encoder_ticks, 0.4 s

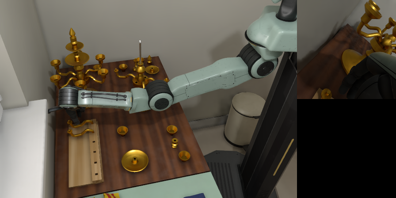R joints -15 68 37 -38 -105 79, 822 72 71, -6 -1 -100, 25 -97 0, 23, tips 20 35 148, 31 77 150, 9 77 149, -13 48 80. Torso joints 430. Base. Camera 459 948 1009, 4 -74 -68, -100 -5 0
1877,2826,2464,1610,854,2948,23,20,35,148,31,77,150,9,77,149,-13,48,80,430,0,0,2048

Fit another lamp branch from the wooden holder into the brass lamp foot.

1876,2823,2442,1614,873,2965,23,20,35,148,31,77,149,9,77,149,-13,48,80,430,0,0,2048
